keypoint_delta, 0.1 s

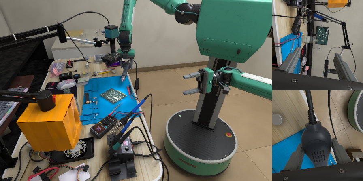R -67 535 1059, 1 100 6, 100 0 -10, 58. L 229 429 657, -97 9 -23, -11 -99 8, 72. Camera 626, 0 57 82, 100 0 0

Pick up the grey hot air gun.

R519489483519501514493499487 L499500500499501500500501500
